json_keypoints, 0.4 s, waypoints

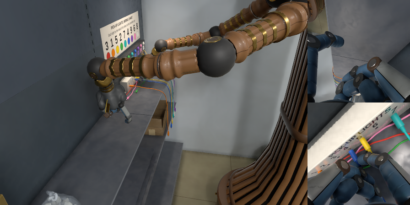R 881 -205 1026, 56 1 -83, -82 -11 -56, 0, tips 0 27 137, 7 3 176, 0 -24 93, -13 3 179. L 795 375 1104, 0 -39 -92, 52 78 -34, 0, tips 0 -29 136, 54 0 178, 0 21 87, -55 0 179. Base. Camera 399 1190 1641, 24 -84 -48, -97 -24 -5
{"right": {"points": [813.3, -206.2, 1125.7, 888.7, -204.0, 1031.9, 872.3, -206.2, 1020.7], "thumb": [0.0, 27.4, 136.9], "index": [7.4, 2.5, 176.1], "middle": [0.0, -24.2, 92.6], "ring": [-12.9, 2.6, 179.4]}, "left": {"points": [794.4, 422.7, 1214.7, 799.8, 383.2, 1101.1, 789.4, 367.5, 1107.8], "thumb": [0.0, -28.7, 136.3], "index": [54.0, 0.2, 178.4], "middle": [0.4, 21.4, 87.1], "ring": [-54.7, -0.1, 178.9]}, "base": [0.0, 0.0, 0.000]}

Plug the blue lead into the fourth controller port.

{"right": {"points": [816.4, -205.6, 1125.7, 892.0, -203.3, 1032.1, 875.6, -205.6, 1020.9], "thumb": [0.0, 33.4, 124.3], "index": [-5.6, 0.2, 167.7], "middle": [0.0, -23.1, 104.2], "ring": [-0.3, 0.0, 172.6]}, "left": {"points": [794.4, 422.6, 1214.8, 799.8, 383.2, 1101.1, 789.4, 367.5, 1107.8], "thumb": [0.0, -32.8, 128.0], "index": [54.3, 0.2, 178.5], "middle": [0.4, 21.1, 91.1], "ring": [-55.1, -0.1, 178.9]}, "base": [0.1, 0.0, 0.000]}
